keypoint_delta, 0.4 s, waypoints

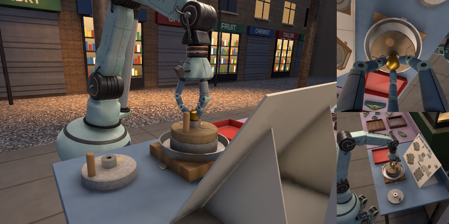R 80 142 596, 1 100 0, -42 0 91, 31, tips 0 -24 147, 22 10 147, -19 12 146. Base. Camera 1118, 0 24 97, 100 -1 0

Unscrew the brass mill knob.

R500499500456499495545499504t500499500i500501500m499500499 B500500500
